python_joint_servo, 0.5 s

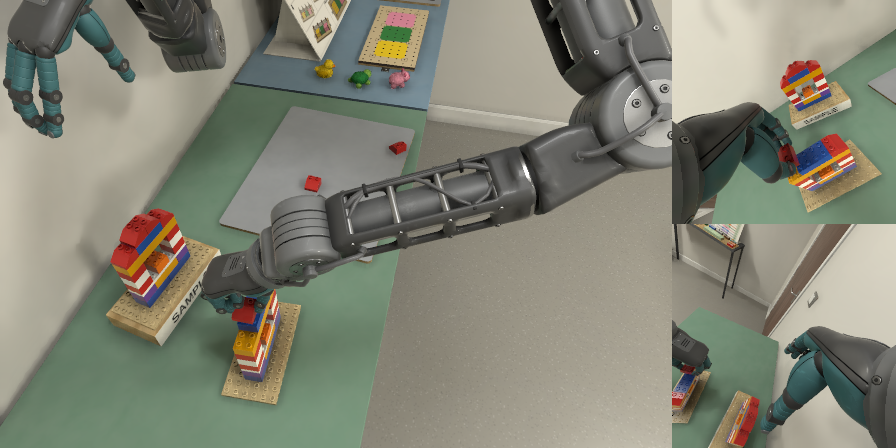R joints 5 -7 -31 142 -24 -115 14, 379 -85 475, 0 0 -100, 100 0 0, 96, tips 15 -12 123, 21 106 124, 4 106 125, -13 107 122. L joints 35 48 -73 105 63 -39 -24, 407 103 200, 1 0 -100, -31 95 0, 25, tips 14 -26 124, 24 -65 126, 6 -66 125, -10 -43 56. Torso joints 624. Base. Camera 653 391 800, -56 -31 -77, -47 88 0
right.servo_j([0.090, -0.123, -0.548, 2.479, -0.414, -2.005, 0.246])
right.gripper.move(0.096)
right.move_thumb(0.015, -0.012, 0.123)
right.move_index(0.021, 0.106, 0.124)
right.move_middle(0.004, 0.106, 0.125)
right.move_ring(-0.013, 0.107, 0.122)
left.servo_j([0.607, 0.845, -1.268, 1.827, 1.105, -0.685, -0.418])
left.gripper.move(0.025)
left.move_thumb(0.014, -0.026, 0.124)
left.move_index(0.024, -0.065, 0.126)
left.move_middle(0.006, -0.066, 0.125)
left.move_ring(-0.010, -0.043, 0.056)
torso.move(0.624)
base.move(0.000, 0.000, 0.000)

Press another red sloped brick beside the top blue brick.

right.servo_j([0.087, -0.122, -0.547, 2.479, -0.412, -2.001, 0.247])
left.servo_j([0.618, 0.774, -1.287, 1.660, 1.195, -0.638, -0.553])
left.gripper.move(0.011)
left.move_thumb(0.019, -0.066, 0.106)
left.move_index(0.020, -0.043, 0.117)
left.move_middle(0.005, -0.047, 0.116)
torso.move(0.625)
